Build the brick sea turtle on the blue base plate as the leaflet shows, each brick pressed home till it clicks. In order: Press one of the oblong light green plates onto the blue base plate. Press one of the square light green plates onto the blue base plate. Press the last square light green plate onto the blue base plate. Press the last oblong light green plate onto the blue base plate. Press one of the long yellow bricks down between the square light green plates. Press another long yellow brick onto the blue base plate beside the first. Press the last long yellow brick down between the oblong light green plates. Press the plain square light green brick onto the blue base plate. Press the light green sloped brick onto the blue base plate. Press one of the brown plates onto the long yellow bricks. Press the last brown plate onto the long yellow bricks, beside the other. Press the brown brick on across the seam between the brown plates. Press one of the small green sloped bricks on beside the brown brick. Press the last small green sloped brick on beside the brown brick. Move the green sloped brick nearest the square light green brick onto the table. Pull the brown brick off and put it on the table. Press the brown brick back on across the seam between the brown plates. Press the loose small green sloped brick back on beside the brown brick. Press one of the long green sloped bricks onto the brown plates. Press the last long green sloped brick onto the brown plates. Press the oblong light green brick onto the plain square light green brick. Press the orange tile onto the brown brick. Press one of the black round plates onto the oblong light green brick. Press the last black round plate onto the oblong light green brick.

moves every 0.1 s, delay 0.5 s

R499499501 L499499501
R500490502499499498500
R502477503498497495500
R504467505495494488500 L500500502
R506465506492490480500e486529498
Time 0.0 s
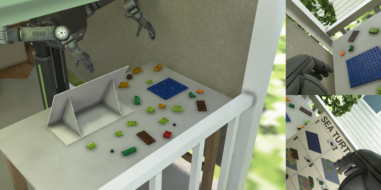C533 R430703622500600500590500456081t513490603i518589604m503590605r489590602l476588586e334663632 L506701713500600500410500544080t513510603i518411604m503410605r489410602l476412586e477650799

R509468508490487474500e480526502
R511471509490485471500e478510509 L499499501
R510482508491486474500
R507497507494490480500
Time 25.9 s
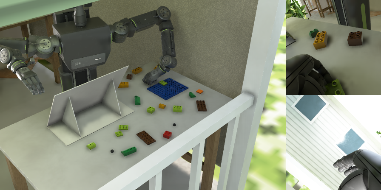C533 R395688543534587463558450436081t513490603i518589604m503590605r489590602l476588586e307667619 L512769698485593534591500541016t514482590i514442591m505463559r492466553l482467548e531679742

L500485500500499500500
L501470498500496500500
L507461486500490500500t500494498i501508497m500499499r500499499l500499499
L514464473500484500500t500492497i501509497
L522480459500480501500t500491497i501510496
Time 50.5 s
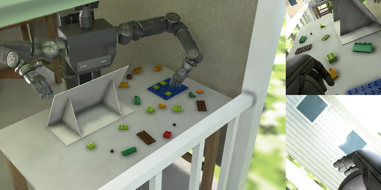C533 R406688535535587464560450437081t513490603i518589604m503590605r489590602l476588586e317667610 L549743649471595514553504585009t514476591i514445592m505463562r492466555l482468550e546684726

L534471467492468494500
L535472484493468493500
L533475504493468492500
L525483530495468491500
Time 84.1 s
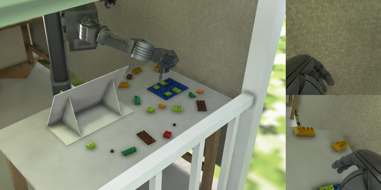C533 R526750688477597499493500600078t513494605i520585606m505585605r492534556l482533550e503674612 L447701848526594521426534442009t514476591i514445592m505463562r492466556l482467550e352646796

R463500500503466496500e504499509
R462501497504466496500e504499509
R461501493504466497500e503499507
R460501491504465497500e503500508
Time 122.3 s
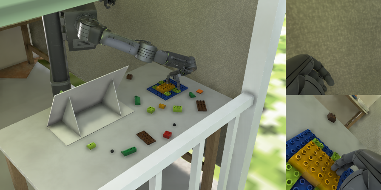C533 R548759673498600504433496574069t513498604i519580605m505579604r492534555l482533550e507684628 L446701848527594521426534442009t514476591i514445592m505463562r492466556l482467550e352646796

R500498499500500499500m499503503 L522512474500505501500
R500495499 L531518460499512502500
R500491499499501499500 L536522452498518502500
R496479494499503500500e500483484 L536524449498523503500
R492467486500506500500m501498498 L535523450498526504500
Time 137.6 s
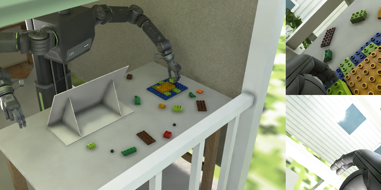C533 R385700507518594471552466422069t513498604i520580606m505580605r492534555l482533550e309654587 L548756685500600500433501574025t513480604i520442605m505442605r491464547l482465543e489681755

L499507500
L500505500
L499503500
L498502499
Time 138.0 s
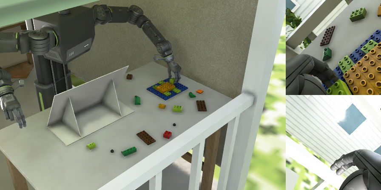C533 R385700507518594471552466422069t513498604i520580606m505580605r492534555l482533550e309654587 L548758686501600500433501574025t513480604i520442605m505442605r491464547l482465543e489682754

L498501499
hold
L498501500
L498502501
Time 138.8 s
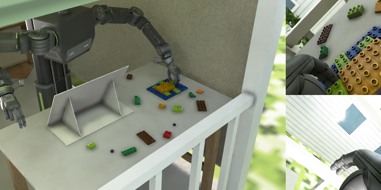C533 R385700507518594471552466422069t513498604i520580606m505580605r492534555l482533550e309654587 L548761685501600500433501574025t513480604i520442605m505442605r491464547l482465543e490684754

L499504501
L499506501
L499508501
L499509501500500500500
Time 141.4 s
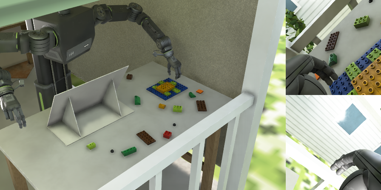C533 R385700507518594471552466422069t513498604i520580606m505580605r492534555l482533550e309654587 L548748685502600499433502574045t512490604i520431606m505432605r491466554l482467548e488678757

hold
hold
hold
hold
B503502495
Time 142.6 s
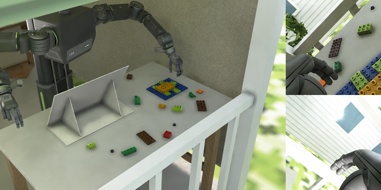C533 R381700508518594471549466420069t513498604i520580606m505580605r492534555l482533550e310654589 L551744680502600499436502577046t513490604i520431606m505431605r491466555l482467550e492676755

B510505483
hold
hold
hold
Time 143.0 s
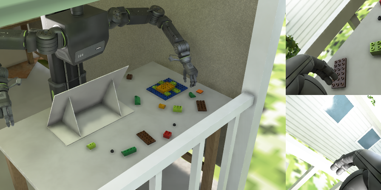C533 R373700510511594468534466412069t513498604i520580606m505580605r492534555l482533550e315654605 L570745648501600499451501587046t513490604i520431606m505431605r491466555l482467550e527676732

hold
hold
hold
hold
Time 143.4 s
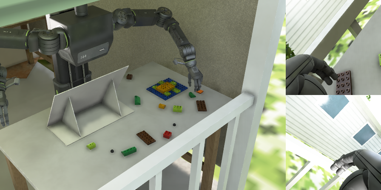C533 R370700511511594468531466411069t513498604i520580606m505580605r492534555l482533550e316654607 L571744643501600499454502589046t513490604i520431606m505431605r491466555l482467550e531675728

hold
L500481501500502500500
L502462501500505500500
L502442501500511500500
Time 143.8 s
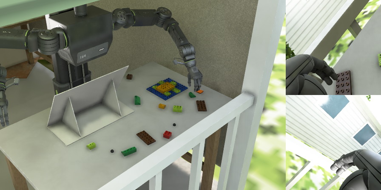C533 R370700511511594468531466411069t513498604i520580606m505580605r492534555l482533550e316654607 L572744643501600499453502588046t513490604i520431606m505431605r491466555l482467550e531676728

L501433501500518500500
L499428501500524500500
L499428501500527501500
L499430500500529501500
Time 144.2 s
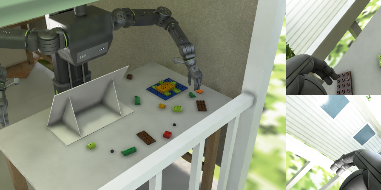C533 R370700511511594468531466411069t513498604i520580606m505580605r492534555l482533550e316654607 L572739643501600499455502590046t513490604i520431606m505431605r491466555l482467550e531674729

L498433497500530501500
L495442491501529501500
L492450485501527500500e519500467
L486460474501526500500e519486465
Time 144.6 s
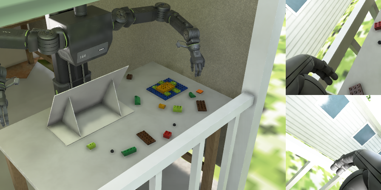C533 R370700511511594468531466411069t513498604i520580606m505580605r492534555l482533550e316654607 L572715643501600499479501598046t513490604i520431606m505431605r491466555l482467550e531668730

Re500499500 L480468461500527500500e518471461
Re500500500 L474478450500529500500e518466455
L471486444501529500500e515469449
L469492440501527500500e512472443
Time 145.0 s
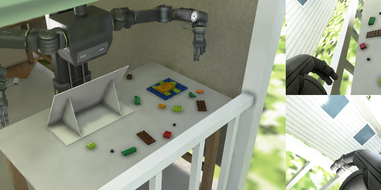C533 R370700511511594468531466411069t513498604i520580606m505580605r492534555l482533550e316654607 L571695641500600499510501600046t513490604i520431606m505431605r491466555l482467550e534670725

L467495437500525500500e508478440
L465497435499521500500e504480437
L461500435499515499500
L456507439
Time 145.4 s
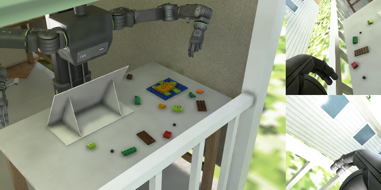C533 R370700511511594468531466411069t513498604i520580606m505580605r492534555l482533550e316654607 L564685627500600499543501590046t513490604i520431606m505431605r491466555l482467550e541663711

L449517446
L444526455499501500500e496505469
L440534465
L438539472
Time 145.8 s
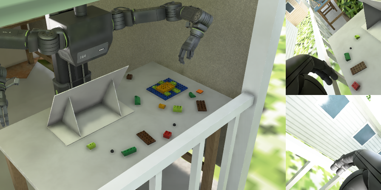C533 R370701511511594468531466411069t513498604i520580606m505580605r492534555l482533550e316654607 L551684601500600500569500572046t513490604i520431606m505431605r491466555l482467550e544652684

L437541476499499501500
L437542477e494512473
L437542477
L437542477
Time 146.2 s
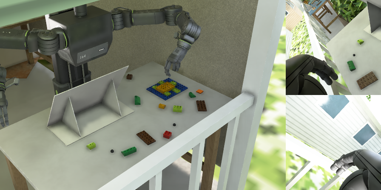C533 R370701511511594468531466411069t513498604i520580606m505580605r492534555l482533550e316654607 L532692583501600501571499570046t513490604i520431606m505431605r491466555l482467550e543653671

L436542477
L436542477e481514459
L436542477e477514456
L437542477e472516456
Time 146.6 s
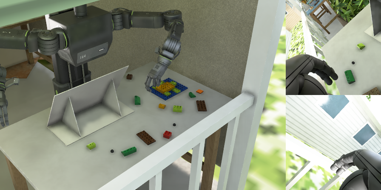C533 R370701511511594468531466411069t513498604i520580606m505580605r492534555l482533550e316654607 L510706574501600501571499570046t513490604i520431606m505431605r491466555l482467550e541657661

L437542477e467519455
L436542477e462520456
L436541477e457522457
L437542477e453531461
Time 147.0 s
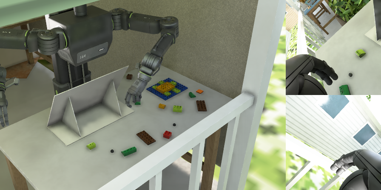C533 R370701511511594468531466411069t513498604i520580606m505580605r492534555l482533550e316654607 L491720566501600501571499570046t513490604i520431606m505431605r491466555l482467550e536661650

L438544477e451550471
L446543480e453559482
L461539486e460557493
L477531493e472543500
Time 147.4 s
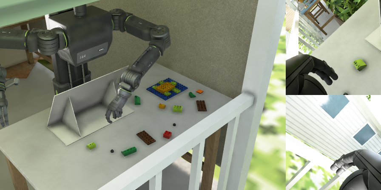C533 R370701511511594468531466411069t513498604i520580606m505580605r492534555l482533550e316654607 L466737556501600501571499570046t513490604i520431606m505431605r491466555l482467550e521668630

L490518498e485525502
hold
hold
hold
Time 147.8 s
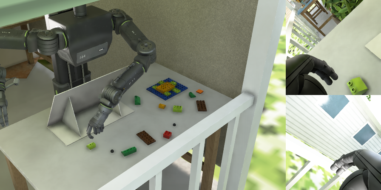C533 R370701511511594468531466411069t513498604i520580606m505580605r492534555l482533550e316654607 L447752548501600501571499570046t513490604i520431606m505431605r491466555l482467550e505686622

hold
hold
hold
L501499502
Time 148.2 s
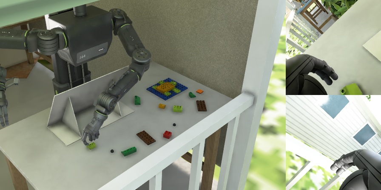C533 R370701511511594468531466411069t513498604i520580606m505580605r492534555l482533550e316654607 L444757548500600500571500570046t513490604i520431606m505431605r491466555l482467550e501692622

hold
hold
L500499502
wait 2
L497501503500502500500
L495505504500503500500e495510503
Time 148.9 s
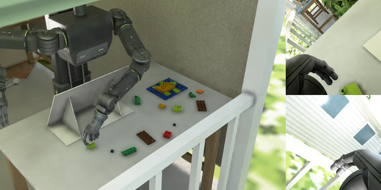C533 R370701511511594468531466411069t513498604i520580606m505580605r492534555l482533550e316654607 L444757548500600500571500571046t513490604i520431606m505431605r491466555l482467550e501692623

L495512504500503500500e491518504
L497518503e489523507
L499518502e489520506
L499515502e491515505
L499508502e494509502
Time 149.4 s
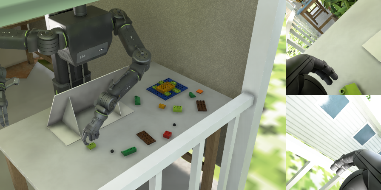C533 R370701511511594468531466411069t513498604i520580606m505580605r492534555l482533550e316654607 L444757548500600500572500569046t513490604i520431606m505431605r491466555l482467550e501693623

hold
hold
hold
Lt500497500i500503500m500503500
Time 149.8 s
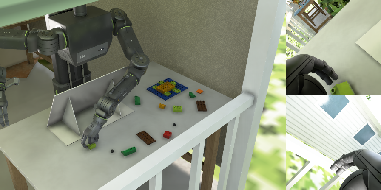C533 R370701511511594468531466411069t513498604i520580606m505580605r492534555l482533550e316654607 L443764549500600500573500568046t513490604i520431606m505431605r491466555l482467550e498700625

Lt500495500i500505500m500505500
Lt500495500m500505500
Lt500495500i500505500m500505500
Lt500496500i500505500m500505500
Lt500496500i500506500m500505500
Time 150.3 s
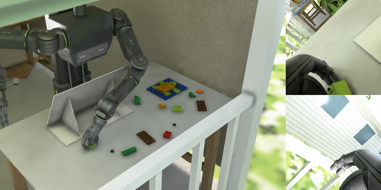C533 R370701511511594468531466411069t513498604i520580606m505580605r492534555l482533550e316654607 L443765549500600500573500568045t513490604i520432606m505432605r491466555l482467550e497701625

Lt500496500i500506500m500505500
Lt500496500i500506500m500505500
Lt500495499i500503499m500502499
Lt501483496i499507498m500506497r500500498l501500499
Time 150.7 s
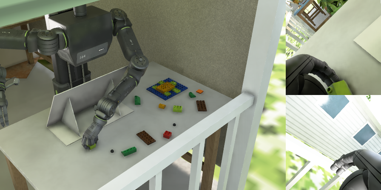C533 R370701511511594468531466411069t513498604i520580606m505580605r492534555l482533550e316654607 L443765549500600500573500568034t513485604i520437606m505438605r491466555l482467550e497701625

Lt503473491i499512496m500511495l501500498
Lt503471490i498514496m499513495r500500498
Lt503471490i498516495m499515495r500500498l500500498
Lr500500498l500500498
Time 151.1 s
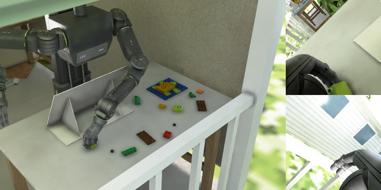C533 R370701511511594468531466411069t513498604i520580606m505580605r492534555l482533550e316654607 L443764549500600500573500568028t513483605i520442606m505442606r491466555l482467550e497701625

Lr500500498
Lt503471489r500500498l501499498
hold
Lr500500498l500499498
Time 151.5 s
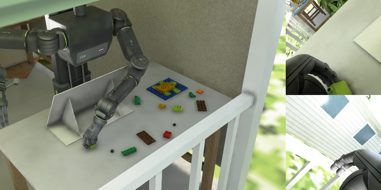C533 R370701511511594468531466411069t513498604i520580606m505580605r492534555l482533550e316654607 L443765549500600500573500568026t513481604i519442605m505442605r491466553l482467548e497701625

L501497502
L503483504500498500500r500499498l500500498e507499504
L508467509500496500500e519496508
L523464523500491500500
L539470538500486500500r500499499l500499499
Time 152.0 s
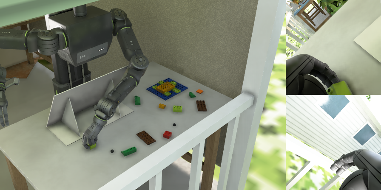C533 R370701511511594468531466411069t513498604i520580606m505580605r492534555l482533550e316654607 L443765549500600500573500568025t513481604i519443605m505443605r492466550l482466545e497701625

L552482549500480500500
L556490554500477500500
L555496554501475500500
L554497553501474500500
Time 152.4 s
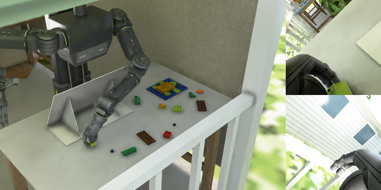C533 R370701511511594468531466411069t513498604i520580606m505580605r492534555l482533550e316654607 L444760550500600500572500570025t513481604i519443605m505443605r492465548l482466543e500701627

L553498552501473500500
L553498551501473500500e525501564
L553498551501472500500e520498563
L553498551501472500500e517494564
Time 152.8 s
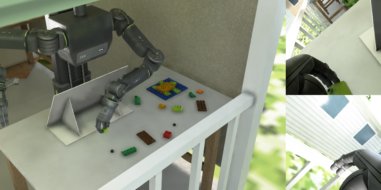C533 R370701511511594468531466411069t513498604i520580606m505580605r492534555l482533550e316654607 L459752565500600499555501583025t513481604i519443605m505443605r492464548l482465542e519701642

L553498552501472500500e512492564
L553498552500473500500e509487564
L554498553500474499500
L555498554501475499500
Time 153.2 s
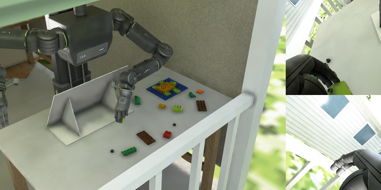C533 R370701511511594468531466411069t513498604i520580606m505580605r492534555l482533550e316654607 L480750585500600500522500598025t513481604i519443605m505443605r492464548l482465542e532703671

L556499555501476500500
L555500553501479500500
L546505545501484500500
L534508533501490499500
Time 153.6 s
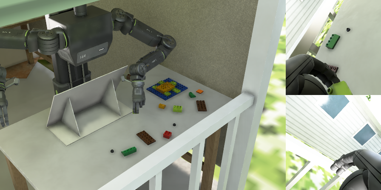C533 R370701511511594468531466411069t513498604i520580606m505580605r492534555l482533550e316654607 L499750603499600499488501599025t513481604i519443605m505443605r492464548l482465542e536699694

L519508519500495499500
hold
L502501502500499500500
hold
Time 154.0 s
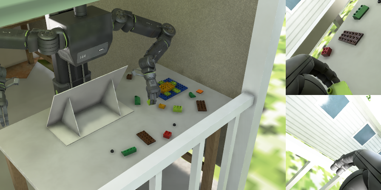C533 R370701511511594468531466411069t513498604i520580606m505580605r492534555l482533550e316654607 L518749621499600500461500592025t513481604i519443605m505443605r492464548l482465542e535689715

hold
hold
hold
L499500500
